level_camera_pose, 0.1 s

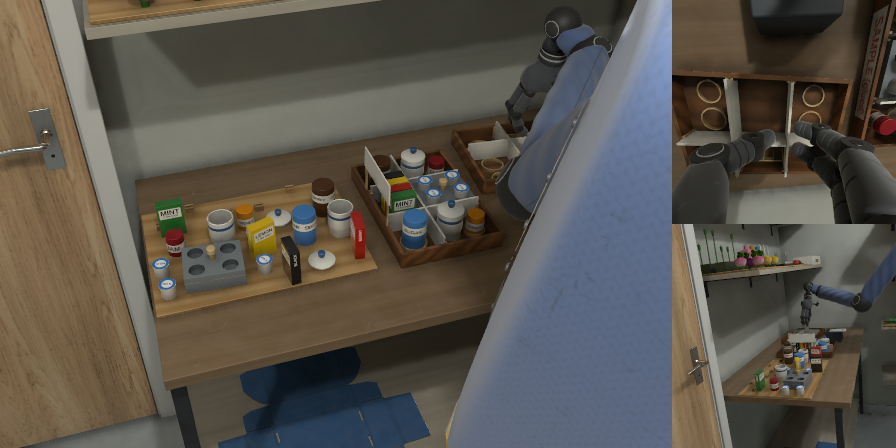R 446 886 1465, -8 99 12, -98 -6 -18, 21, tips 0 -23 176, 15 21 178, -15 21 178. Base. Camera 1021, -1 63 78, 100 2 0
R611721616492599512402494482021t500500500i500500500m500500500 B500500500

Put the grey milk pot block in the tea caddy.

R599719610492598515402495481021
